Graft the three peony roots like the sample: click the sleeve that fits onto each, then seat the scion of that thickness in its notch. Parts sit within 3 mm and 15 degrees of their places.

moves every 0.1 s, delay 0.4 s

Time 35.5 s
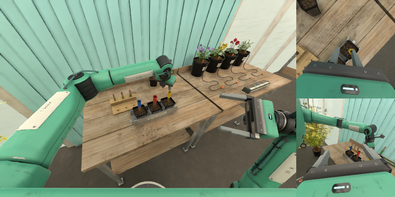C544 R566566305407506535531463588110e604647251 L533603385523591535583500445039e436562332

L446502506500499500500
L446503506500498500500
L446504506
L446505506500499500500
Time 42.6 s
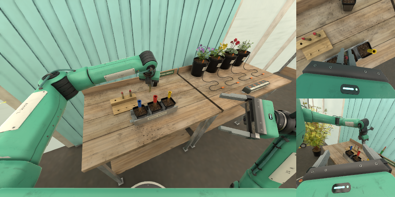C544 R566565305407507535531463588110e605647251 L511596383507591542598501481011e420558330

L524498494
L514500495
L505500497500500499500
hold
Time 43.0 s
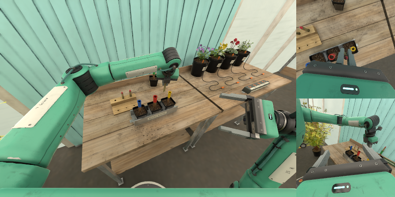C544 R566566305407507535531463588110e604647251 L533592379504591542599500490011e441554332

hold
hold
hold
L499499499
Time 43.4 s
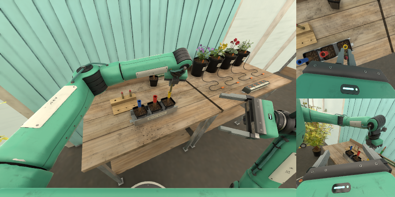C544 R566566305407507535531463588110e604647251 L541592377503590543600500492011e449553332

hold
L498499499
hold
hold
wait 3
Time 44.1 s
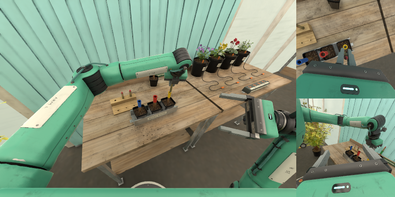C544 R566566305407507535531463588110e605647251 L541592377503590542600500492011e449554332

hold
L499501508499494500500
L500503516498490500500
L501505516498491500500
L500506511499493500500
L498508505
L498510501
L499512499
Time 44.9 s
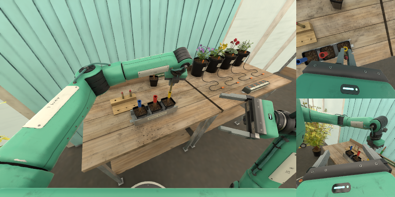C544 R566565305407507535531463588110e605647251 L541593381500591541600500499011e452554331

L499514498
L499516498
L499517499
L499514499
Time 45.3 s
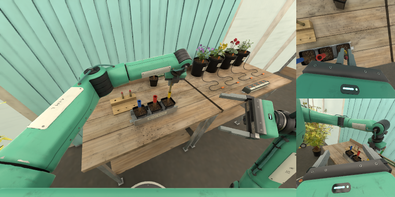C544 R566566305407507535531463588110e605647251 L541597384497592540600500506011e455555331

L498511499
L498505499
L498505499
hold
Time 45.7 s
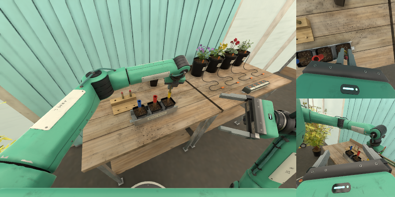C544 R566566305407507535531463588110e605647251 L541604384498592540600500505011e454559331

hold
L498505499499500500521
hold
hold
